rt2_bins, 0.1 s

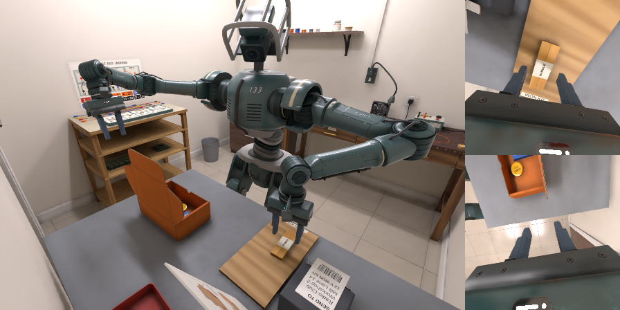R 527 -230 271, -1 27 -96, 100 6 0, 44. L 330 352 60, 1 0 -100, 17 -99 0, 57. Base. Camera 788 576 551, -65 -62 -44, -69 73 0

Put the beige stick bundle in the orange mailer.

0 128 128 128 128 128 128 154 128 128 120 128 128 128 123 128 128 128
